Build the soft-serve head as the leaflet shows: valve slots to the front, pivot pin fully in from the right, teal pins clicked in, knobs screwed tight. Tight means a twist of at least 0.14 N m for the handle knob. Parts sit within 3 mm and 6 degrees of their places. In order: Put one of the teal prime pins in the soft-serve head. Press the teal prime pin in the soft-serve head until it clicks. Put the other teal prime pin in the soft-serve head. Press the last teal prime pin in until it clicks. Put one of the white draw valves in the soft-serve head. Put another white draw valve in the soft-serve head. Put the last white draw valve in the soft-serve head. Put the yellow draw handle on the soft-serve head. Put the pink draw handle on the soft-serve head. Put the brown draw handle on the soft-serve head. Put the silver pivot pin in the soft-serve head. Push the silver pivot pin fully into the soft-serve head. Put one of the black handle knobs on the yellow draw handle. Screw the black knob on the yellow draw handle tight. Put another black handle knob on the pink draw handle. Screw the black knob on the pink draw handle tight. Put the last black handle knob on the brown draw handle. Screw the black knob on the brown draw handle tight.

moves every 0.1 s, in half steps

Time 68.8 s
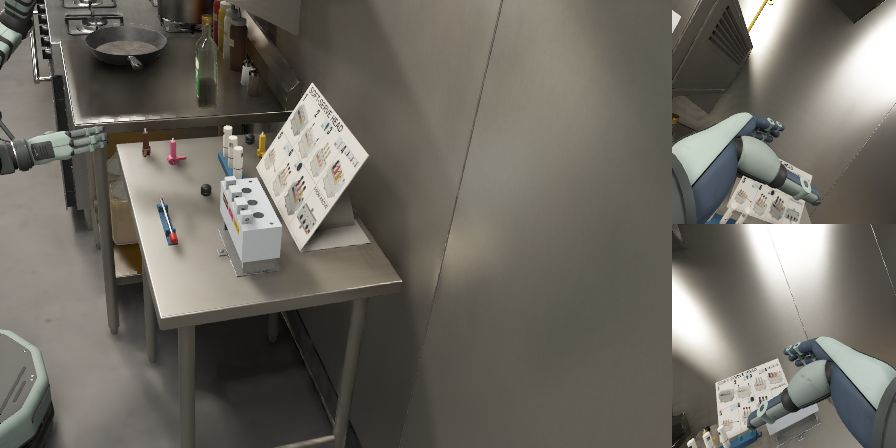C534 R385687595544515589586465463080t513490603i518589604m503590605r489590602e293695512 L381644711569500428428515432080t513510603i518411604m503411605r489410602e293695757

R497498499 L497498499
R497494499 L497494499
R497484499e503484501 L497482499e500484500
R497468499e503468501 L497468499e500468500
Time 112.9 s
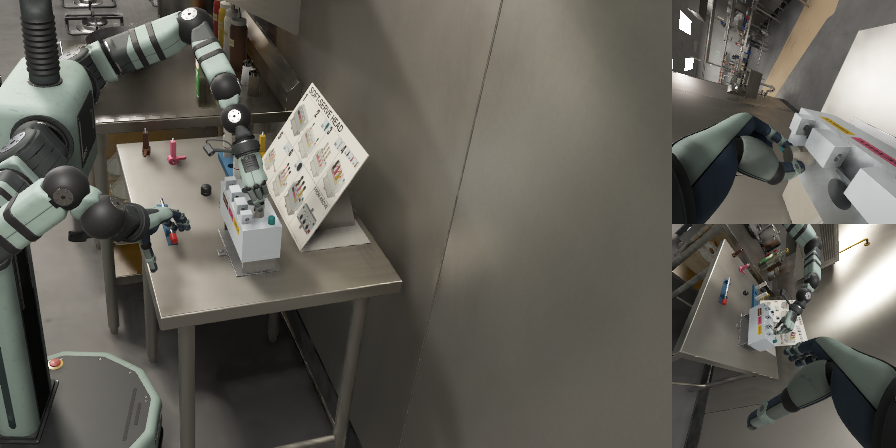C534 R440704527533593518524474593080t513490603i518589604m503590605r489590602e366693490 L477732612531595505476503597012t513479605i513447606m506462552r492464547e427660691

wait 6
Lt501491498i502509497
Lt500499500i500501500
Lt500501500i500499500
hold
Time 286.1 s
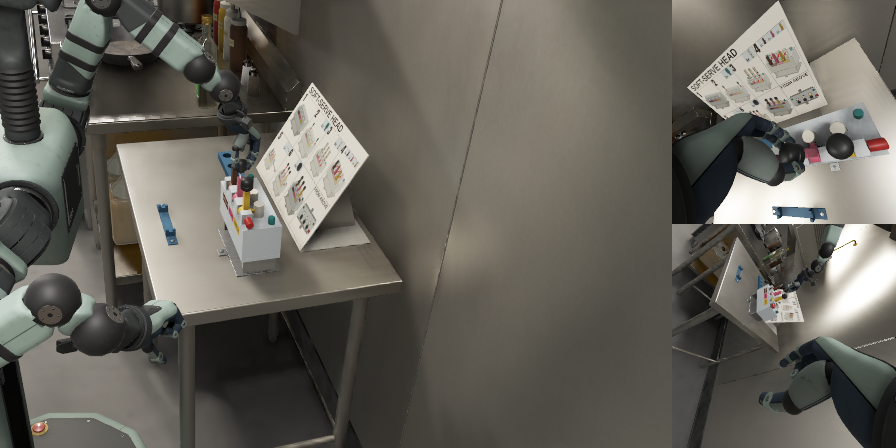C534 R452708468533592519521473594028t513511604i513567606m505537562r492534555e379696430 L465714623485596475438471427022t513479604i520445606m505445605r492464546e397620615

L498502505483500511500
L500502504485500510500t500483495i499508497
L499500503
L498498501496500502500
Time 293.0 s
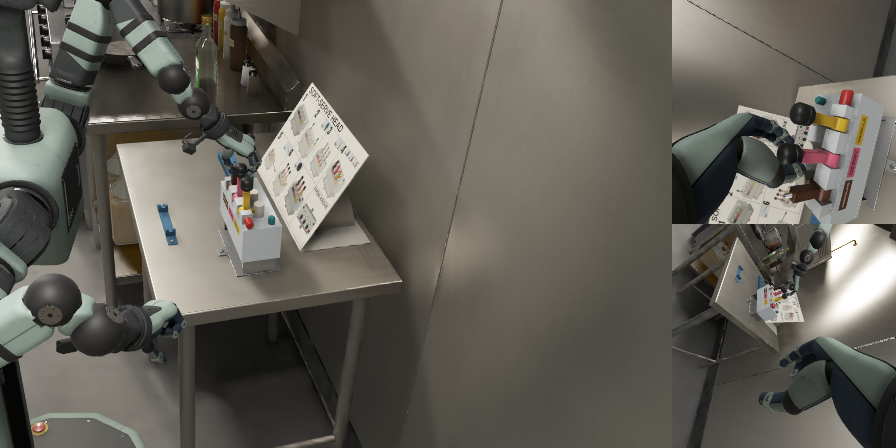C534 R452708468533592519521473594028t513511604i513567606m505537562r492534555e379696430 L465717621504597524400503506027t513482604i520443605m505442605r492464546e392622632

L497494506474490503500t500503500i500496500m500496500r500501502
L496496509474488503500t500500501i500497500r500501504
L497496506477488504500t500499500i500497500r500500505
L497494504479484503500t500499500r500500505
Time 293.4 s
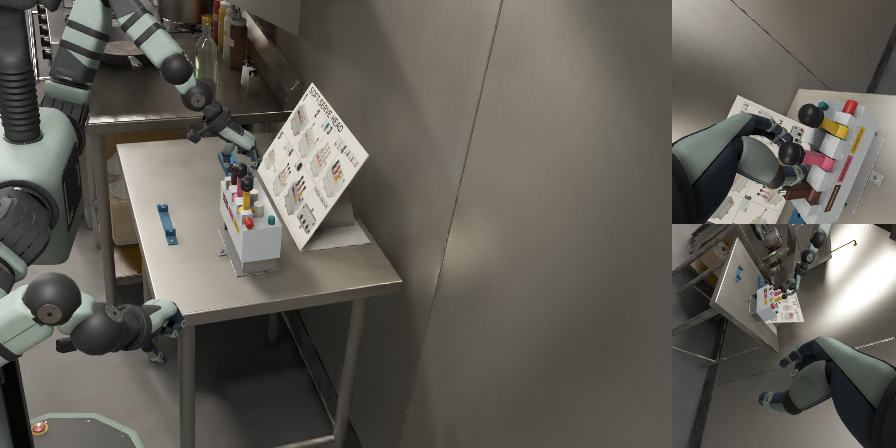C534 R452708468533592519521473594028t513511604i513567606m505537562r492534555e379696430 L465716622501600506400501497033t512484605i520439605m505438605r492465550e389624641

L497496504487464501500r500501504
L497498504496440500500r500501504
L497500499500426500500r500501503
L499498498502424499500
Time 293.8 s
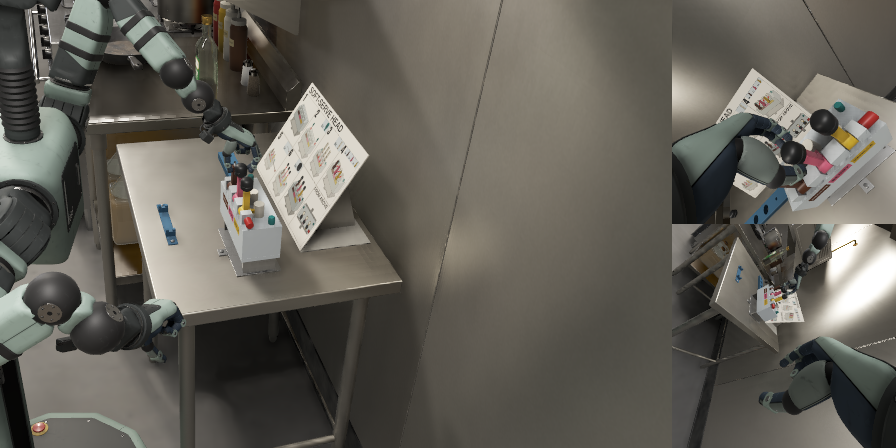C534 R452708468533592519521473594028t513511604i513567606m505537562r492534555e379696430 L465716622500600500408499460033t513484604i520438605m505438605r492466555e393621630

L498500501502424499500
L497500504499430498500
L497500504499456498500
hold
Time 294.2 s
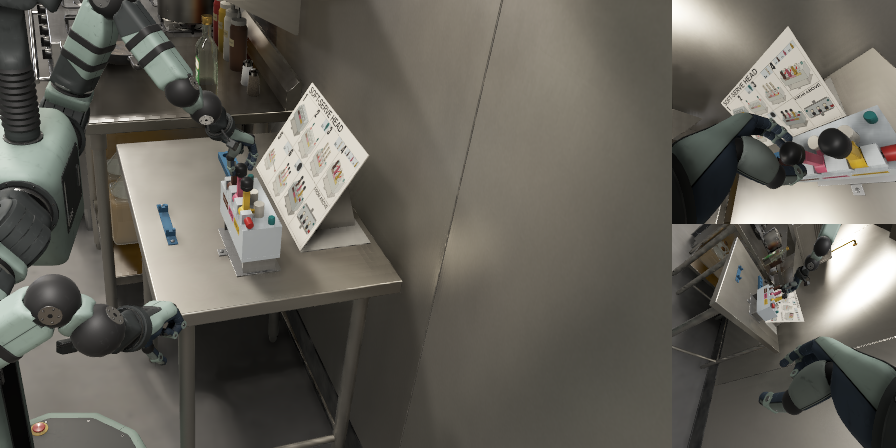C534 R452708468533592519521473594028t513511604i513567606m505537562r492534555e379696430 L465716622500600500436500423033t513484604i520438605m505438605r492466555e399621615

L496498502500498500500
hold
hold
L498500501t500499500i500501500m500502500
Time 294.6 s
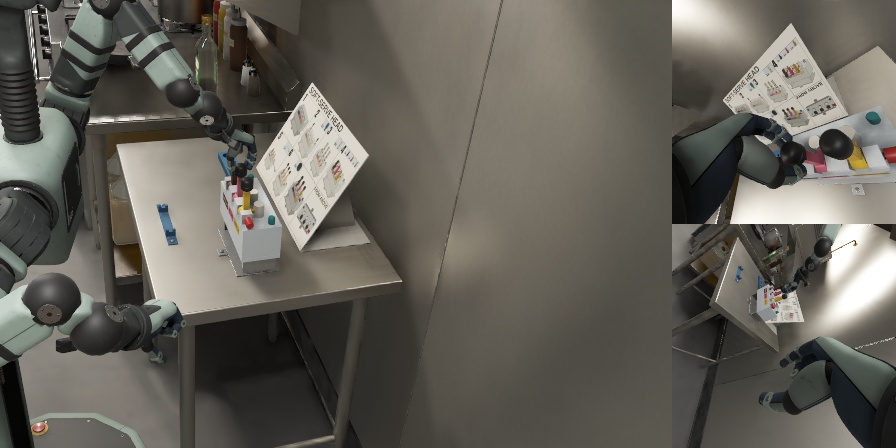C534 R452708468533592519521473594028t513511604i513567606m505537562r492534555e379696430 L465716622500600500437500422033t513484604i520438605m505438605r492466555e399621614

L499502503t500496500i500504500m500505500
L497502504
Lt500496500i500504500m500504500
Lt500499500i500501500m500500501
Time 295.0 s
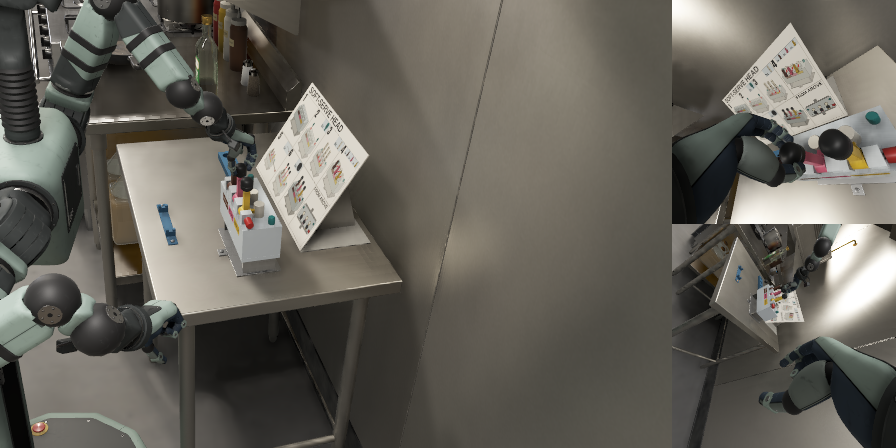C534 R452708468533592519521473594028t513511604i513567606m505537562r492534555e379696430 L465716622500600500437500422026t513481604i520441605m505442605r492466555e400621614

L496500502500502500500t501485496i499507498m500507497r500500499
L498500501500504500500t503469488i498515496m499515494r500500497
L498500501500512500500t505461480i498520493m499520490e499500519
L497498504500548500500t504464482i498519493
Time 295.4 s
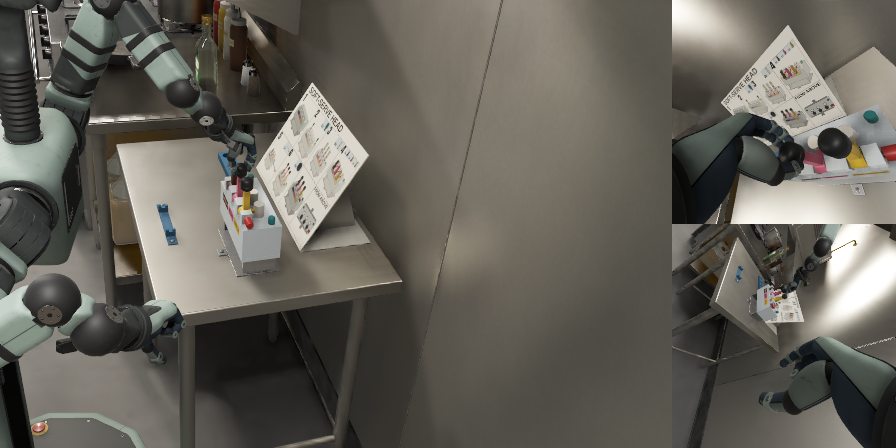C534 R452708468533592519521473594028t513511604i513567606m505537562r492534555e379696430 L465716622500600500434500425021t513477604i520443605m505443605r492466553e399621616

L497498504498586501500t504466484m500519491r500500498
L496500505497604499500t502472488i497515495m500516493r500500498
L496500505499608498500t501478492i497512497m500513495r500500498
L496498502500610500500t501484495i498508498m499510497r500500498
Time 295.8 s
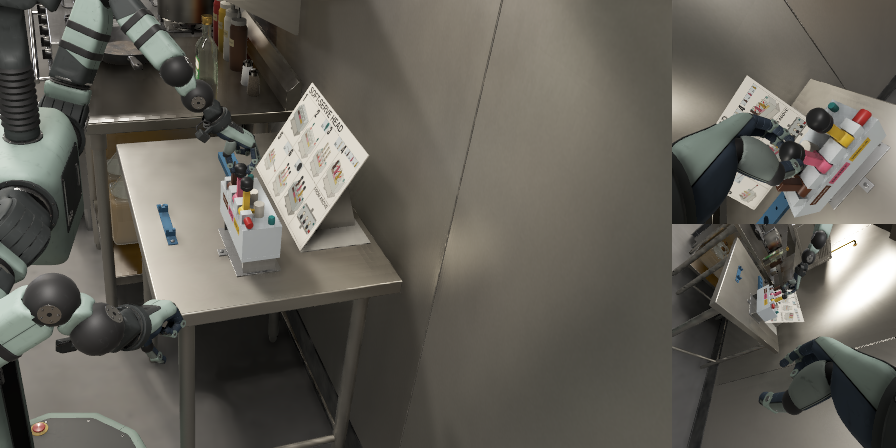C534 R452708468533592519521473594028t513511604i513567606m505537562r492534555e379696430 L465716622500600499401500485021t513477604i521443605m505443605r492466551e389624640

L500500500500610500500t500489497i498506499m500507498r500500498
L500500500500610500500t499492498i499505499m500506498r500500498
L498500501500610500500t499495499i499503499m500504499r500499498
L498500501500610500500t499495499
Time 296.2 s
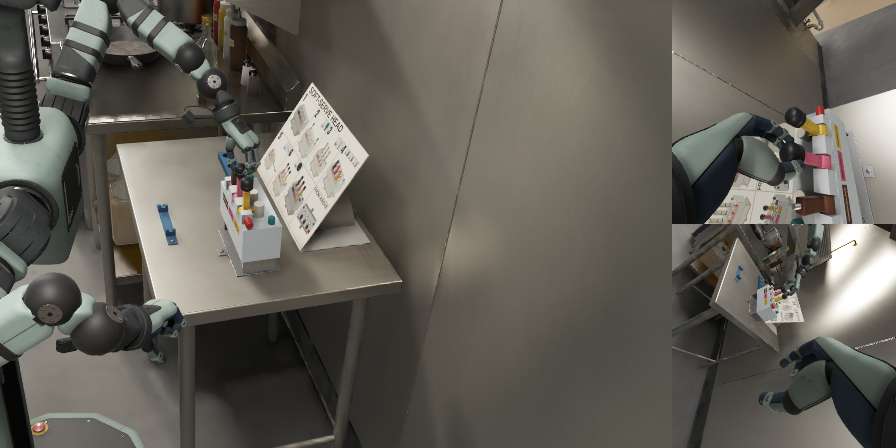C534 R452708468533592519521473594028t513511604i513567606m505537562r492534555e379696430 L465716622500600500421500561023t514479604i520443605m505443605r492466549e386635658

L498498501500610500500t499493498i499504499
L498498501500608500500t499488497i499506499m500506498r500499500
L497500499500608500500t500482495i499508498m500509497r500499499
L496500500500608500500t500479493i499510497m500510496
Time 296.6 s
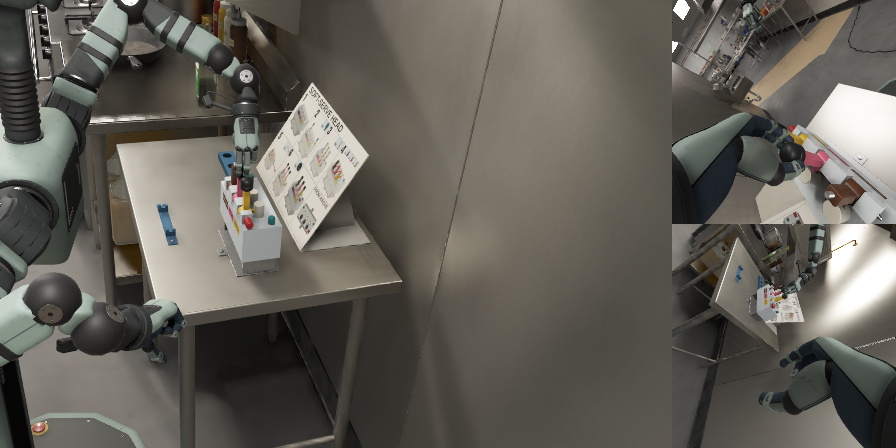C534 R452708468533592519521473594028t513511604i513567606m505537562r492534555e379696430 L465716622500600500488500599022t513479604i520443605m505444605r492464548e400638655

L496498500500610500500t500480494
L496498500498610501500t499482495i499509498
L497500499498608501500t499483495i499508498m500509497
L496500500500608500500t499485495i499507498m500508497
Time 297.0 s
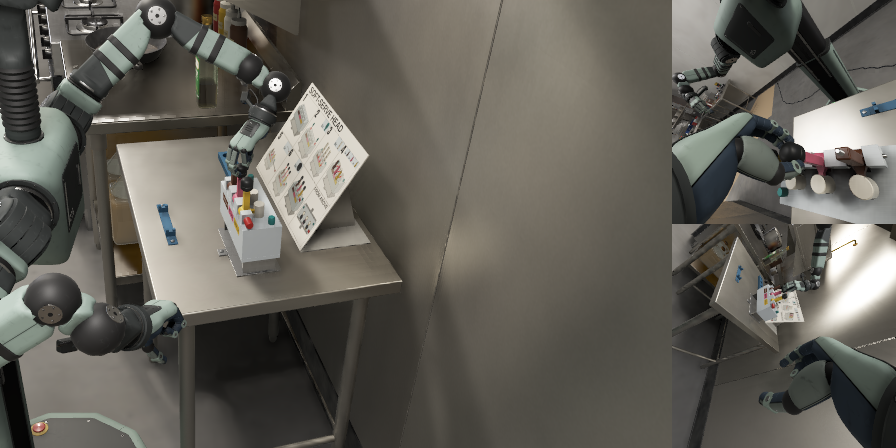C534 R452708468533592519521473594028t513511604i513567606m505537562r492534555e379696430 L465716622500600499564500577022t513478604i520444605m505444605r492464547e416640641

L496498500500608500500t499487497i499506499m500507498
L496498500500606500500t499489497i499505499m500506498
L496498502500600500500t499490498
L496498502501564502500t499491498i499504499m500505498
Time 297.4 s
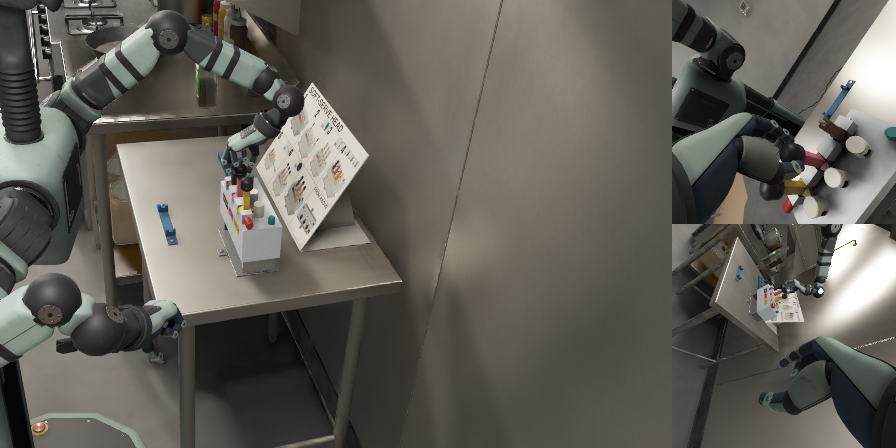C534 R452708468533592519521473594028t513511604i513567606m505537562r492534555e378696430 L465716622500600499599500510022t513479604i520443605m505444605r492464547e425640620

Lt499492498
L497500504i499503499
L497500504499500498500t499493498m500504498
Lt499491498i500504499m500505498
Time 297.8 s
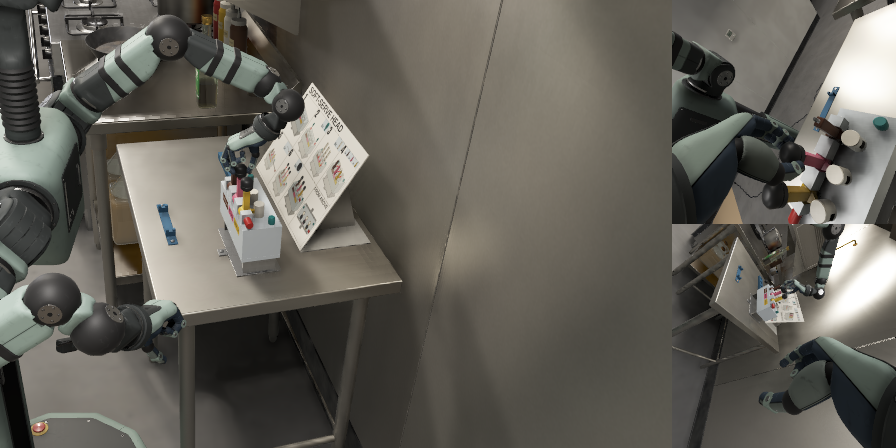C534 R452708468533592519521473594028t513511604i513567606m505537562r492534555e379696430 L465716622500600500600500500023t513479604i520443605m505444605r492464547e426640617

Lt499487497i500506499m500506498
Lt500482495i499508498m500509497
Lt500481494i499509497
L497498504t500482495m500510497
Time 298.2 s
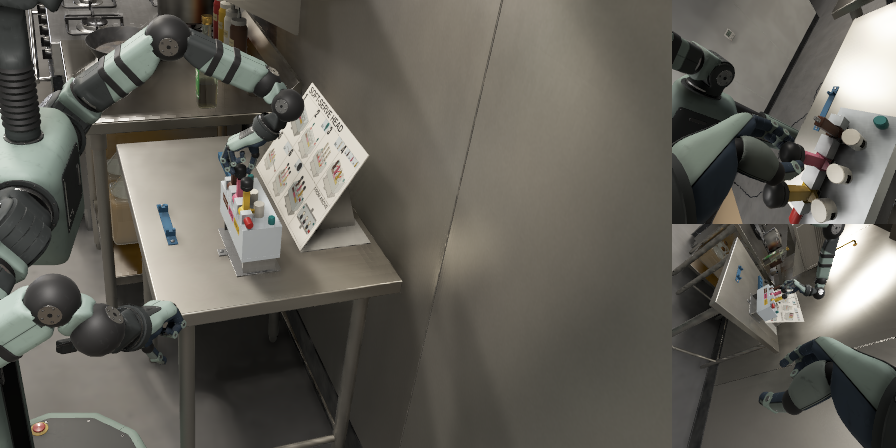C534 R452708468533592519521473594028t513511604i513567606m505537562r492534555e379696430 L465716622500600500600500500022t513478604i520444605m505444605r492464547e425640617

Lt500491498i499504499m500505498
L497498504500498500500t500501500i500500501m500500499
L496498502i500499501m500499500
Lt500501500i500499500m500499500
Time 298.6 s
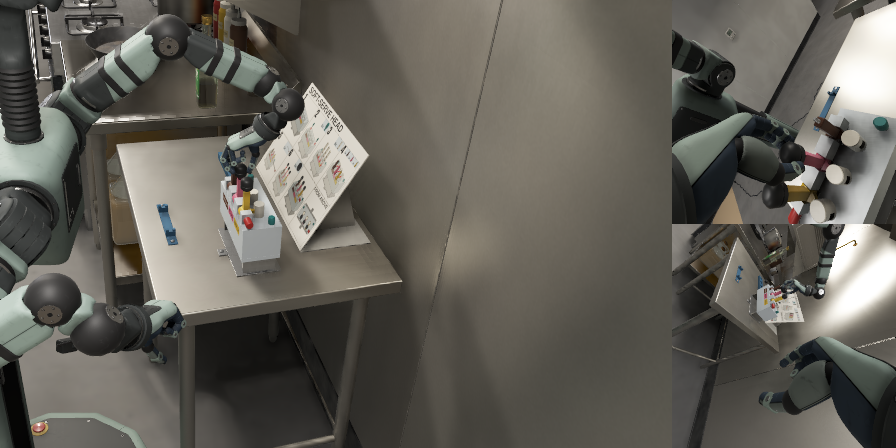C534 R452708468533592519521473594028t513511604i513567606m505537562r492534555e379696430 L465716622500600500600500501025t513480604i521443606m505442605r492464547e425640617

L496500502500498500500i500499499m500499500
L496500502500496500500t500501500i500498500m500499500
L496500502500474500500t500504500i500496500m500496500
L498498501499434498500
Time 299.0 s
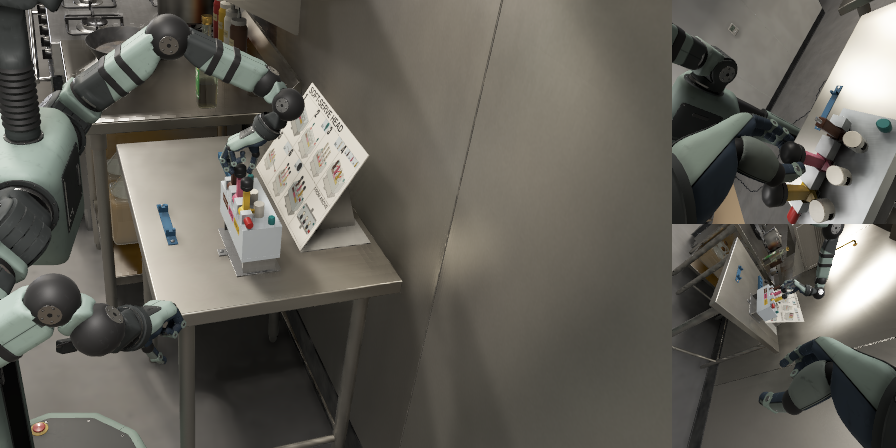C534 R452708468533592519521473594028t513511604i513567606m505537562r492534555e378696430 L465716622500600500600500509028t513481604i521440606m505441605r492464547e425640620

L497498504499406498500t500502500r500501502
L497500506500398500500r500501504
L496500505500398500500r500502505
L497498499500396500500r500502505
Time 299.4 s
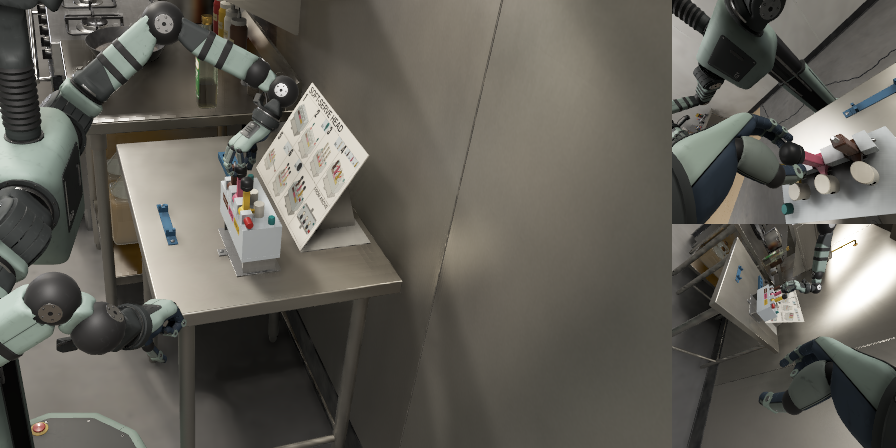C534 R452708469533592519521473594028t513511604i513567606m505537562r492534555e379696430 L465716622500600500569500572033t512483604i521438605m505438606r492465550e417640639

L496498497500396500500r500501504
L496498500499396498500r500500503e427494570
L496498502499398498500
L497498504500398500500
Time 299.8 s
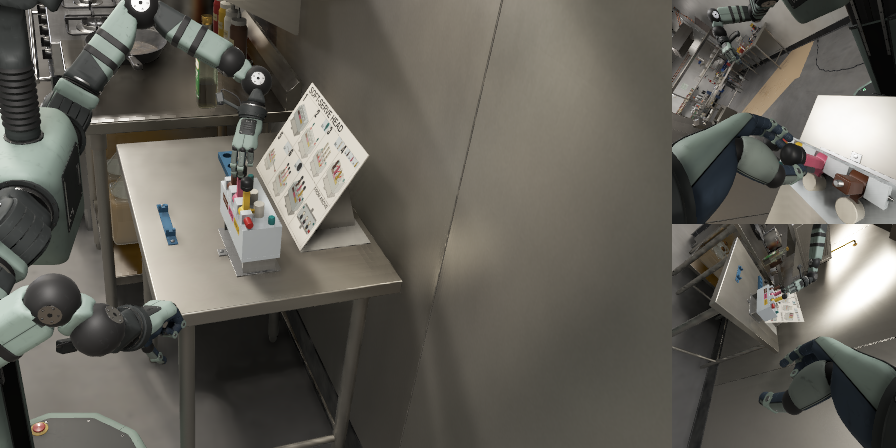C534 R452708468533592519521473594028t513511604i513567606m505537562r492534555e379696430 L465716622500600500508500600033t512483604i521438605m505438606r492466554e402638654

L499500503500396500500r500500501
L498500501502396499500i499500500
L498498501502396499500
L498498501501396497500e462478489
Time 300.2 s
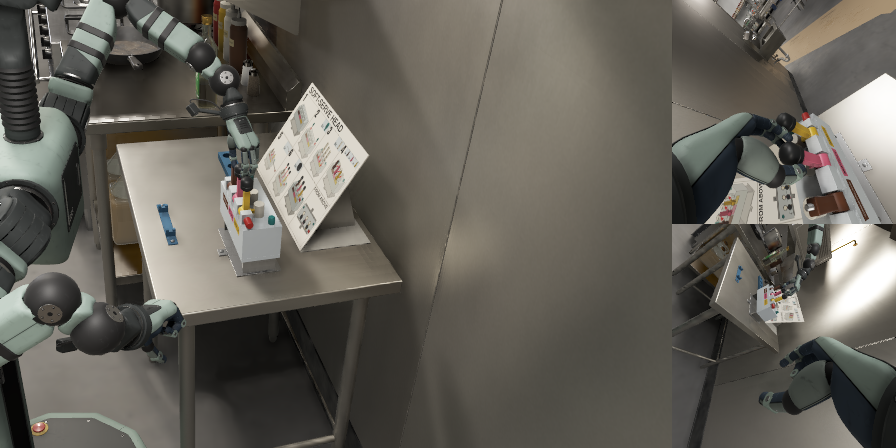C534 R452708468533592519521473594028t513511604i513567606m505537562r492534555e379696430 L465716622499600500430500571033t512483604i520438605m505438606r492466555e388635658

L498498501501396497500
L499498503500396500500
L501498502500396500500
L500500500499396498500
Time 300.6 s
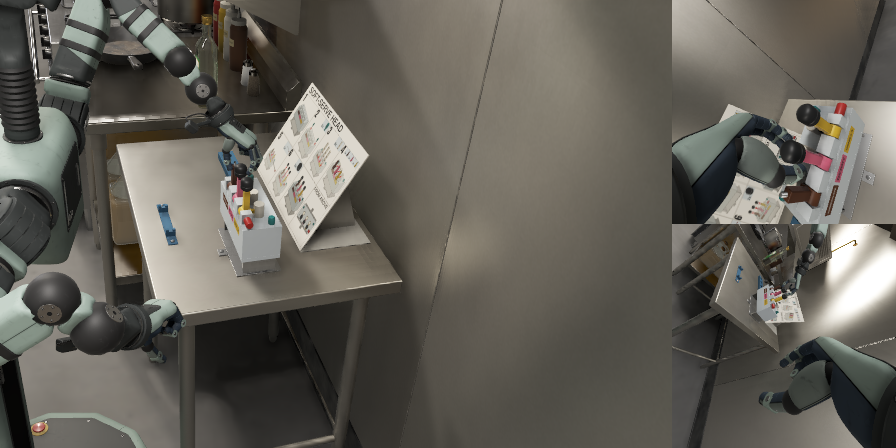C534 R452708468533592519521473594028t513511604i513567606m505537562r492534555e379696430 L465716622499600500400499503033t512483604i520438605m505438606r492466555e387626646

L499500498501396497500
L498498501500396500500
L498498501500396500500
L498498501499396498500
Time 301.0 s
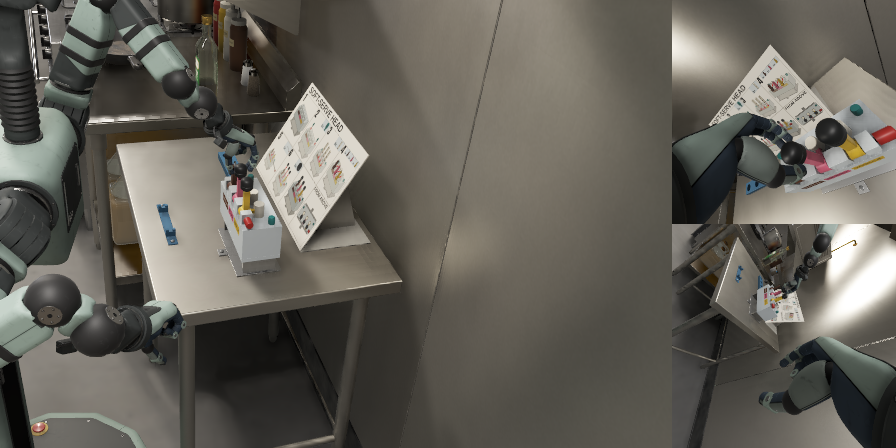C534 R452708468533592519521473594028t513511604i513567606m505537562r492534555e379696430 L465716622499600500420499440033t512483604i520438605m505438606r492466555e397620619

L499500503501394497500e560524419
L499500503501394497500
L498500501499396498500
L498500501500396500500
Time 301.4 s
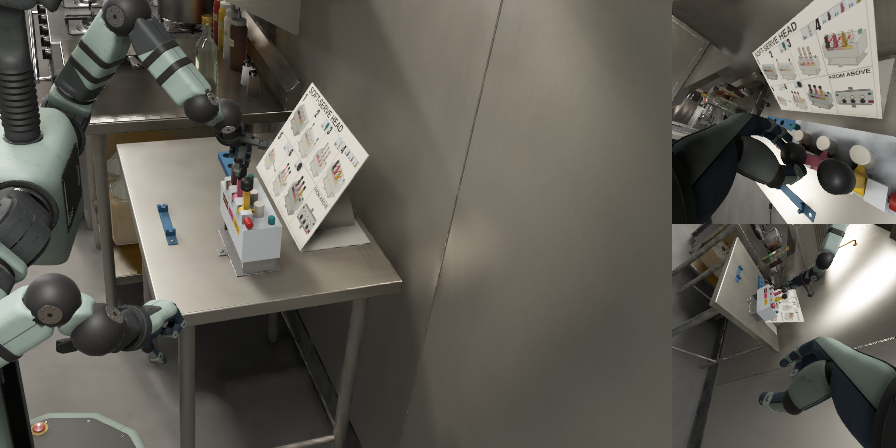C534 R452708468533592519521473594028t513511604i513567606m505537562r492534555e379696430 L465716622500600500494500400033t512483604i520438605m505438606r492466555e410627604

L496500500500420500500
L496500500500460500500
hold
hold
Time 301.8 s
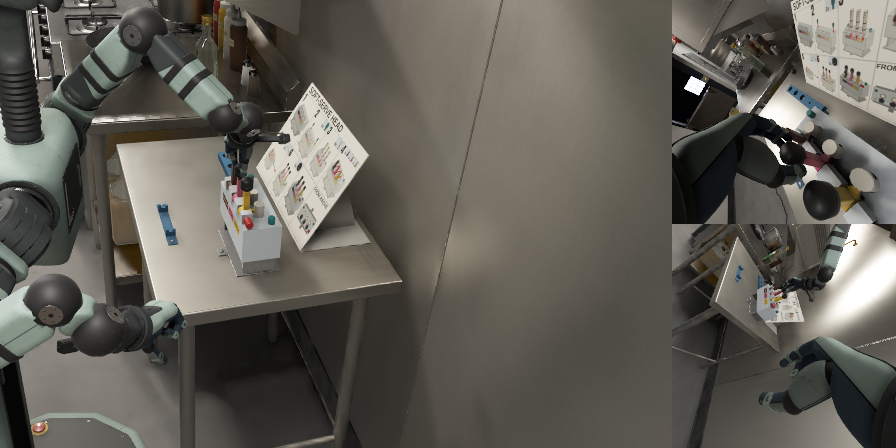C534 R452708468533592519521473594028t513511604i513567606m505537562r492534555e379696430 L465716622500600500531500405033t512483604i520438605m505438606r492466555e416632601

hold
hold
hold
L501500502
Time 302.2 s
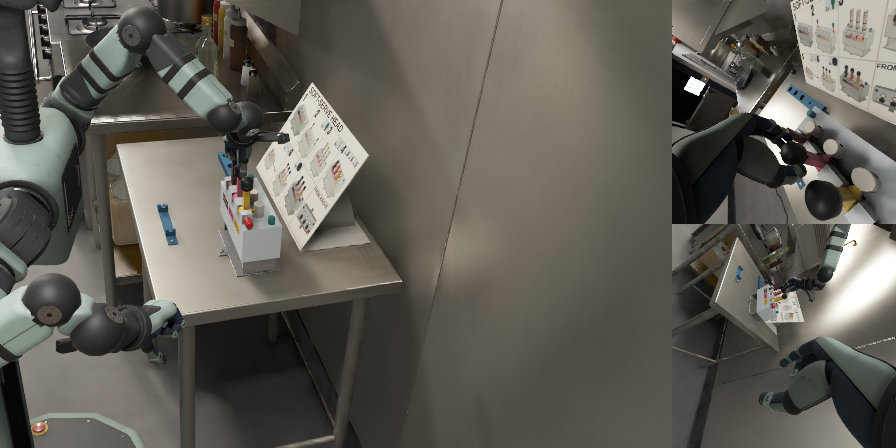C534 R452708468533592519521473594028t513511604i513567606m505537562r492534555e379696430 L465716622500600500530500405033t512483604i520438605m505438606r492466555e416632601

L499500503
hold
hold
Lt500496500i500504500m501504500
L497502504t500495500i500505500m501505500
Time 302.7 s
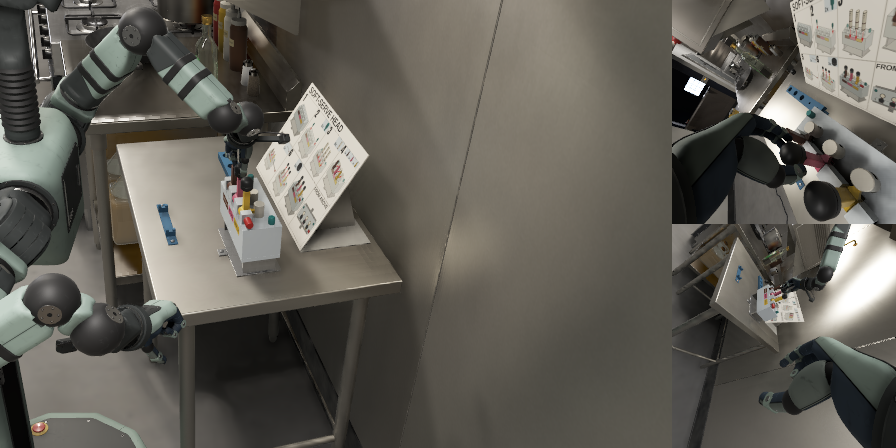C534 R452708468533592519521473594028t513511604i513567606m505537562r492534555e379696430 L465716622500600500530500405033t512483604i520438605m505438606r492466555e416632601

L497502504500502500500t500495500i500505500m500505500
Lt500496499i500503499m500503499
Lt502481494i499509497m499509496r500500498
Lt504468486i498516494m499515493
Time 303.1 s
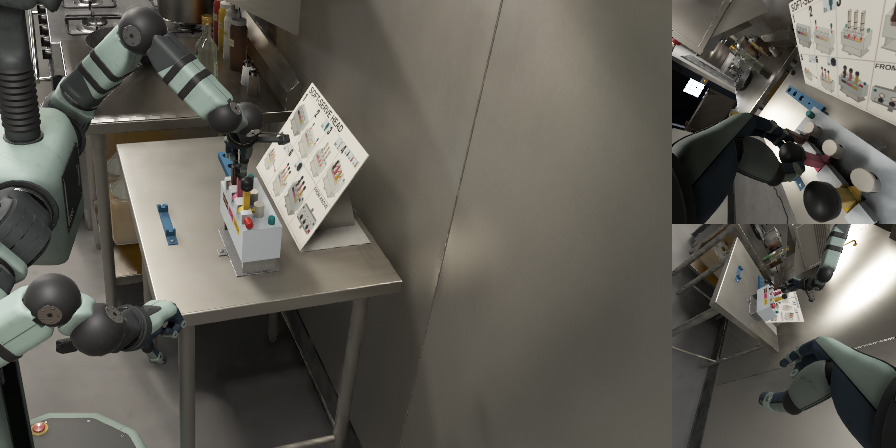C534 R452708468533592519521473594028t513511604i513567606m505537562r492534555e379696430 L465716622500600500529500404023t513479604i520443605m505443605r492466555e416632601

L498498501500504500500t504467485i498516494m499515493r500500497
L498498501500514500500t503468486i498517494m500516493
L496498502500550500500t503470488i498517495r500500498
L495498503500588500500t502474490i499515496m500514495r500500498
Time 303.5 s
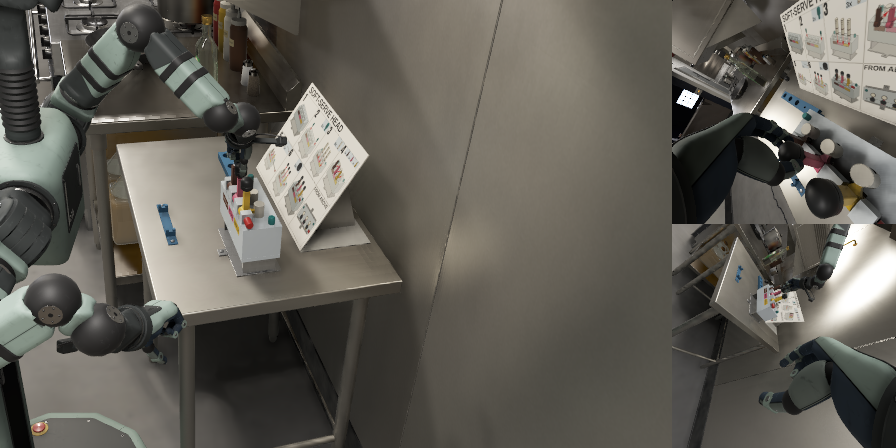C534 R452708468533592519521473594028t513511604i513567606m505537562r492534555e379696430 L465717622500600500513500401021t513477604i520443605m505443605r492466552e414630602

L495498503497606499500t501478492i499512497m500511496r500500498
L496498505497610499500t500483495i499509498m500508498r500500498
L497500504500610500500t500488497i499506498m500506498r500500498
L499500503500610500500t499492498i499504499m500504499r500500498
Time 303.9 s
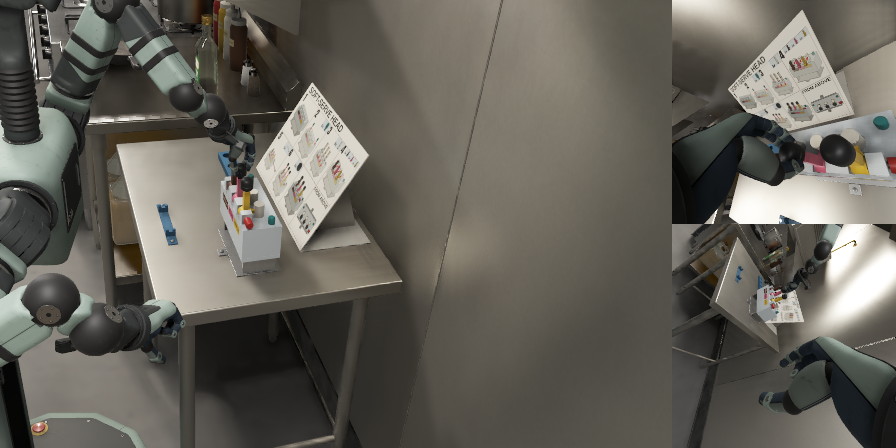C534 R452708468533592519521473594028t513511604i513567606m505537562r492534555e379696430 L465716622500600500438500421022t513478604i520443605m505443605r492466550e400621614

L498500501500610500500t499494499i499503499m500503499r500499498
L498500501500608500500t499495499i499502499m500502499
L497500504500606500500t500492498i499503499m500503499
L497500504498606501500t500487497i499506499m500505498r500499499e463552632
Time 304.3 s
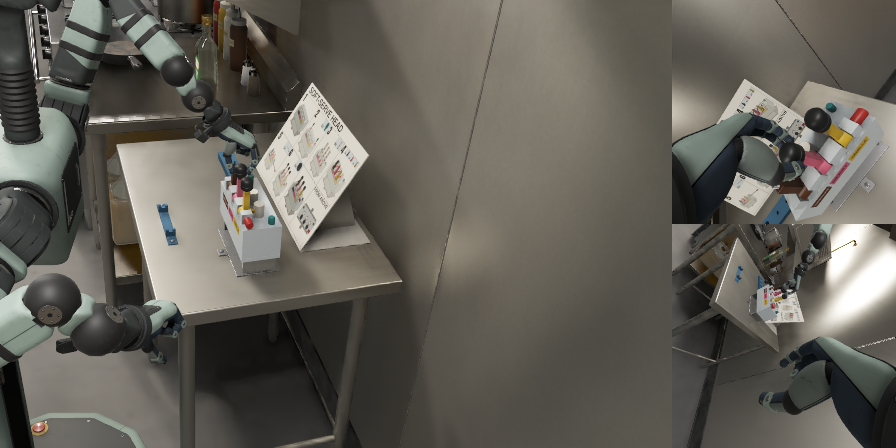C534 R452708468533592519521473594028t513511604i513567606m505537562r492534555e379696430 L465716622500600500401500489023t513479604i520443605m505443605r492465548e389624640

L499500503498608501500t501482494i499509498m500508497
L498500501500610500500t501478492i499511497m500510496
L498498501502612499500t501479493
L498498501500614500500t500481494
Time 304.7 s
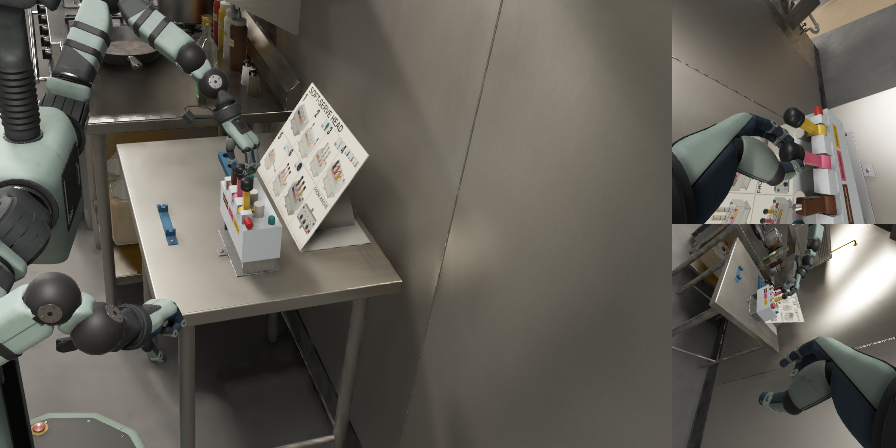C534 R452708468533592519521473594028t513511604i513567606m505537562r492534555e379696430 L465716622500600500423500564021t513477604i520443605m505443605r492464547e387634657

L498498501500612500500t500482495m500509497
L498498501500612500500t500484495i499508498m500508497r500499500
L498500501500612500500t500486496i499507498m500506498
L497500499500612500500t499488497i499506499
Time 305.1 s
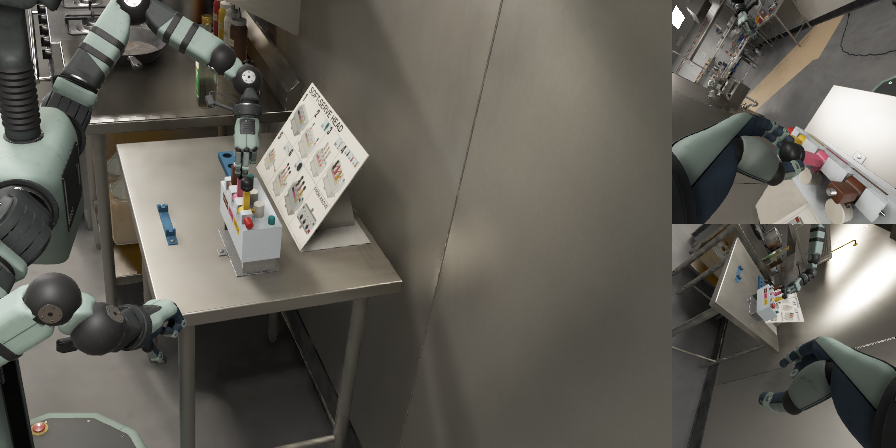C534 R452708468533592519521473594028t513511604i513567606m505537562r492534555e379696430 L465716622500600500494500600022t513478604i520443605m506443605r492464547e401638654

L496498500500612500500t499489497m500505498
L496498500500610500500i499505499
L496500500501610502500t500490498m500505499
L496500500501610502500
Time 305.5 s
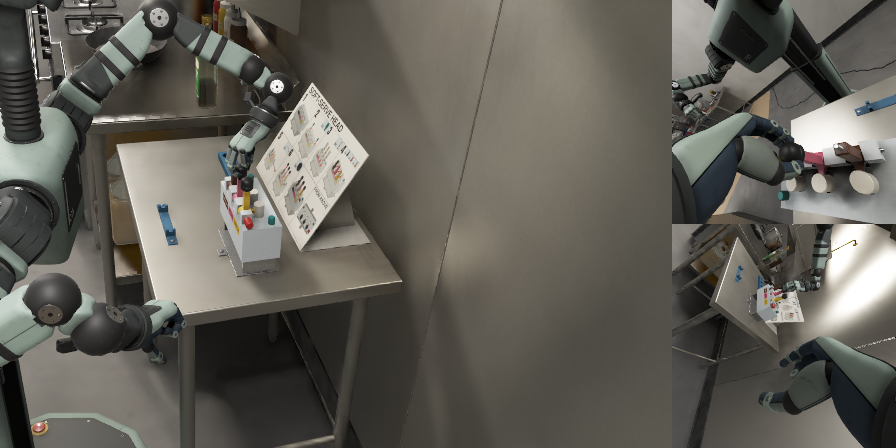C534 R452708468533592519521473594028t513511604i513567606m505537562r492534555e378696430 L465716622501600500569500572023t513478604i520443605m506443605r492463547e417640639

L496498502500610500500t500489497
L496498502500610500500
L496500502500612500500t500490497m500504498
L498500501500608500500e513504354
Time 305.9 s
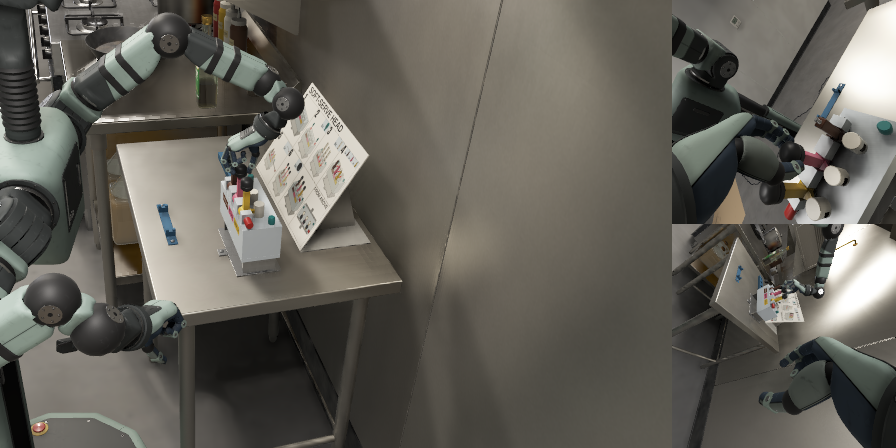C534 R452708468533592519521473594028t513511604i513567606m505537562r492534555e378696430 L465717622500600500600500498023t513478604i520443605m506443605r492463547e426640616

L497498499500574500500m500505498
L496498500500530500500t500487496i499507498m500506498
L497500504500506500500t500482494i499509497m499508497
Lt501481494m499509497
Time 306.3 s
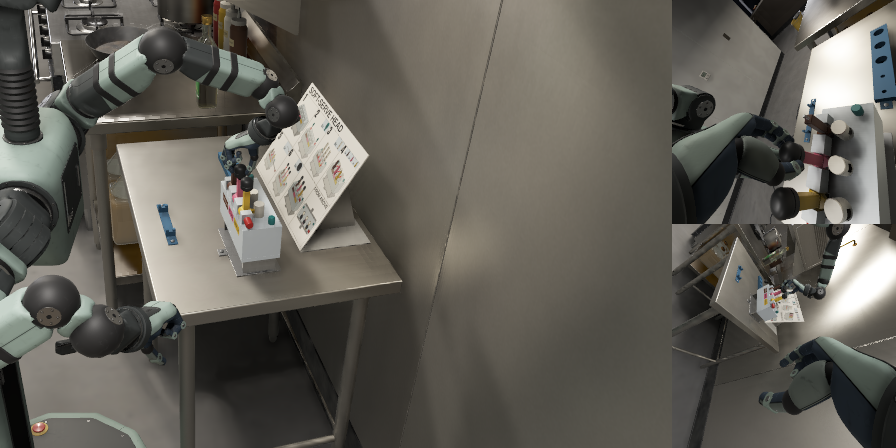C534 R452708468533592519521473594028t513511604i513567606m505537562r492534555e378696430 L465716622500600500594500465022t513478604i520443605m506443605r492463547e426641601

L497498504t501480494i498511497m500510497
Lt501479493m500511496
hold
L495496498t501482494i499510497m500509497
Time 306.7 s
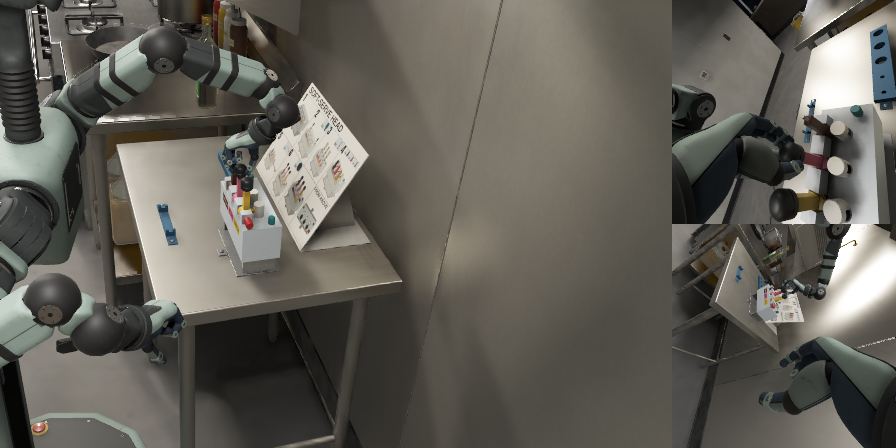C534 R452708468533592519521473594028t513511604i513567606m505537562r492534555e378696430 L465716622500600500594500466022t512478604i520444605m505443605r492463547e426641601

Lt501484496i499509498m500508498
Lt501485496i499508498m500507498
Lt501487497i499507499
Lt500489497i499506498m500505498
L496498502t500494499i499504499m500503499
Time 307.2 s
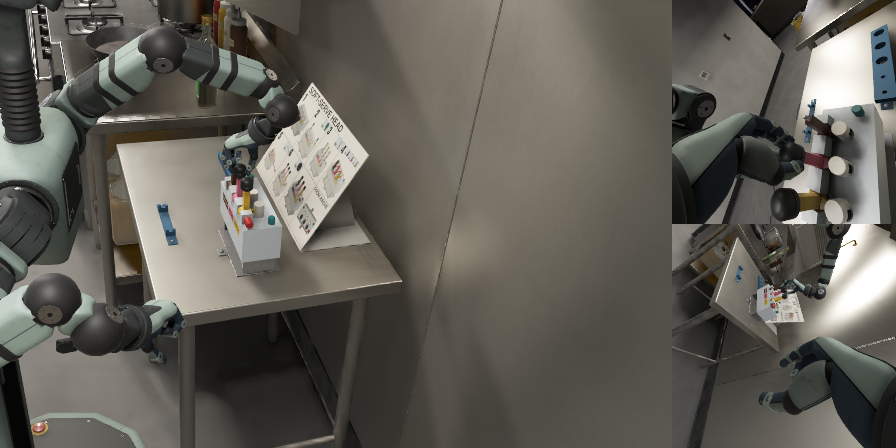C534 R452708468533592519521473594028t513511604i513567606m505537562r492534555e378696430 L465716622500600500594500466022t512478604i520443605m506443605r492463547e426640601

Lt500498500i500501500m500501500
Lt500500499i500499500m500499500
L496498502500498500500t500500499e505506513
Li500499500m500499500e506506515
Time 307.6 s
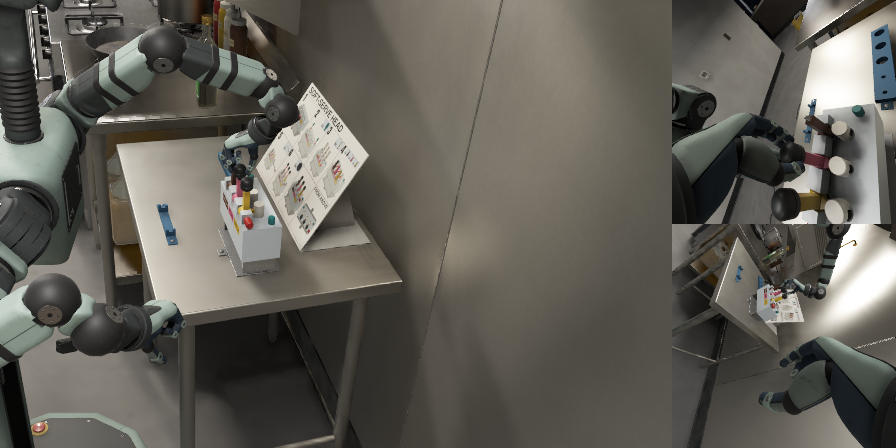C534 R452708468533592519521473594028t513511604i513567606m505537562r492534555e378696430 L465716622500600500594500466025t512480604i520442606m506442606r492463547e426641602

L497498504500498500500t500501500i500499500m500499500
L497498504500486500500t500503501i500497500m500497500
L496500502499446498500t500505501i500496500m500496500r500501503
L496500502499410498500t500503501r500502505
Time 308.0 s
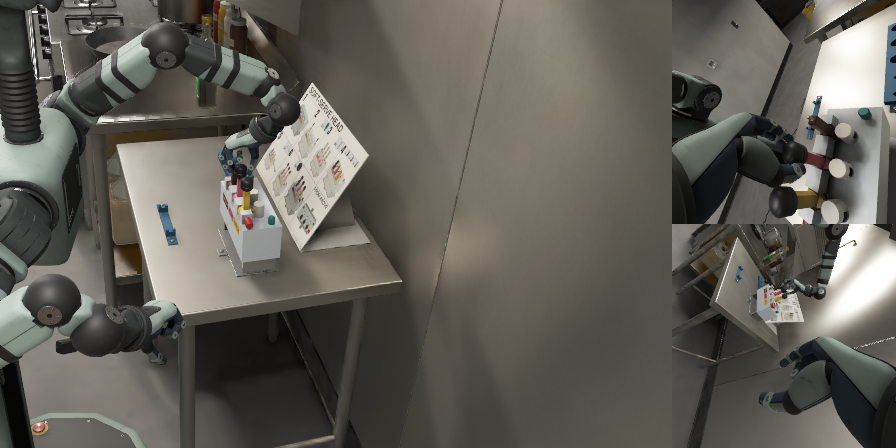C534 R452708468533592519521473594028t513511604i513567606m505537562r492534555e379696430 L465716621500600500599500483031t512483605i520439606m506439606r492464548e426640610

L496500505498392501500t500501500r500502506
L497500504498390501500r500502505
L496498502500390500500
L497498499502388499500r500500502
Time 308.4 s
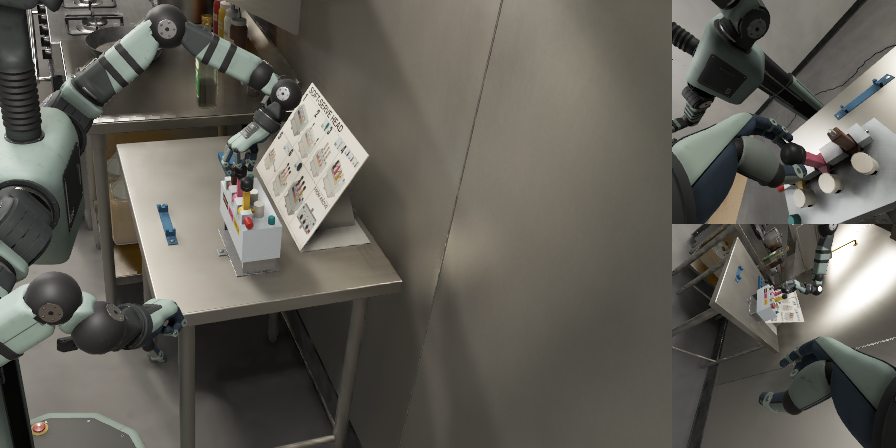C534 R452708469533592519521473594028t513511604i513567606m505537562r492534555e379696430 L465716622500600500580500559033t512484605i520438606m506437606r492466554e420640636

L497498499500388500500
L496498502499390498500
L497498504499390498500
L496500502500390500500
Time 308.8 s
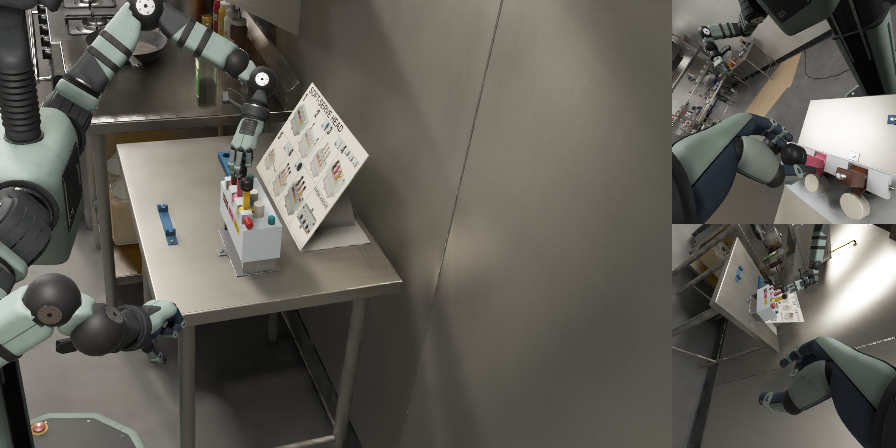C534 R452708468533592519521473594028t513511604i513567606m505537562r492534555e379696430 L465716622500600500511500599033t512484605i520438606m506437606r492466555e405638651

L496500502500390500500e420488542
L498498501502390499500
L498498501502390499500
L498498501501388497500
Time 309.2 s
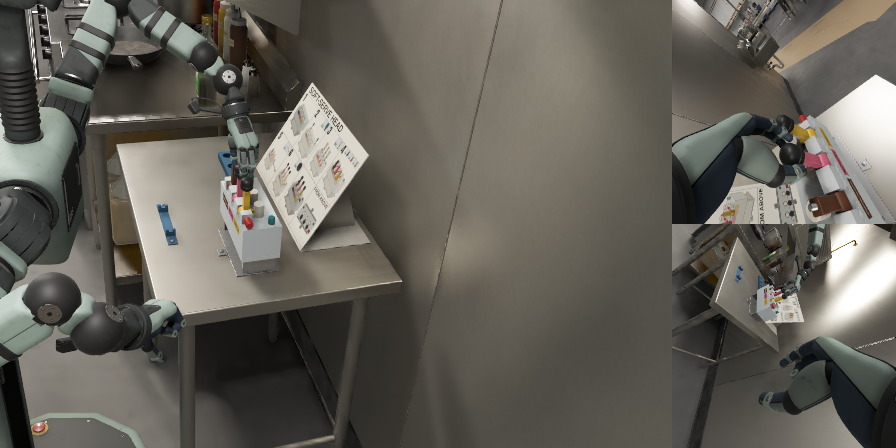C534 R452708468533592519521473594028t513511604i513567606m505537562r492534555e379696430 L464716622499600500435499576033t512484605i520438606m506437606r492466555e389634656

L499498503501388497500
L501498502500388500500
L500500500500388500500e520454416
L500500500501390497500e539470422
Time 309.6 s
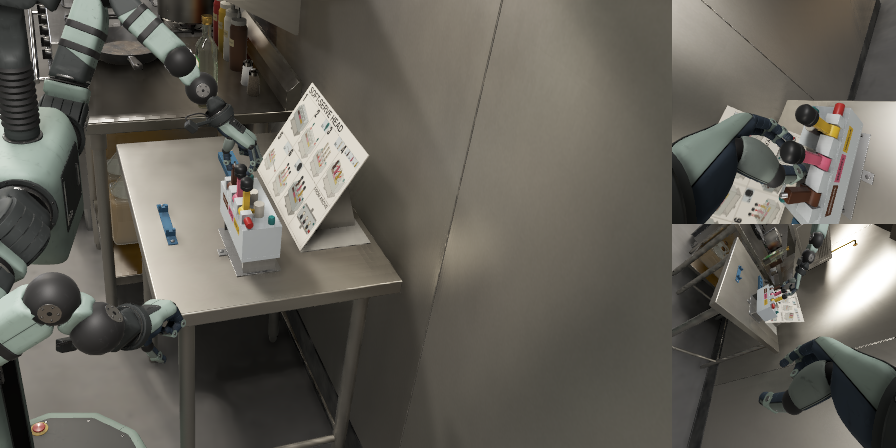C534 R452708468533592519521473594028t513511604i513567606m505537562r492534555e379696430 L464716622499600500400499504033t512484605i520438606m506437606r492466555e387625644

L498498501501390497500e557482416
L499498503499388498500
L498498501499386498500
L498500501500388500500
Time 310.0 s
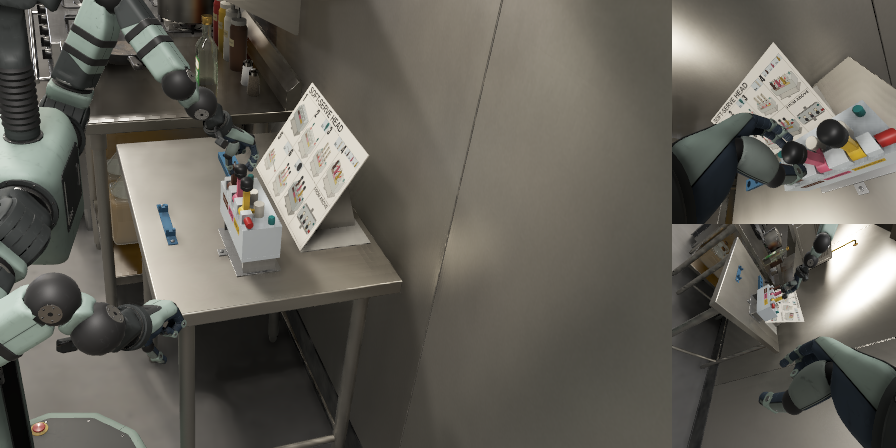C534 R452708468533592519521473594028t513511604i513567606m505537562r492534555e379696430 L465716622500600500422500438033t512484605i520438606m506437606r492466555e399622622

L498500501500388500500e568524412
L498500501500388500500
L498500501500388500500
L496500502500400500500
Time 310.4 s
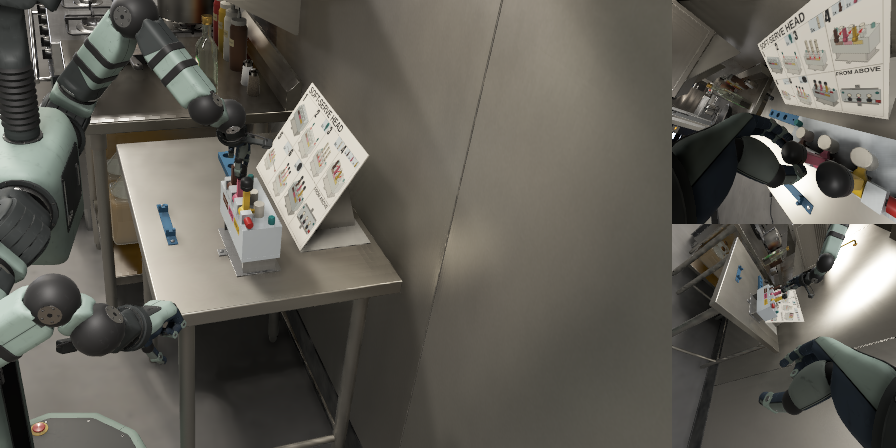C534 R452708468533592519521473594028t513511604i513567606m505537562r492534555e379696430 L465716622500600500503500400033t512484605i520438606m506437606r492466555e413628607

L497500499500440500500
L496500502500478500500
hold
L495498503
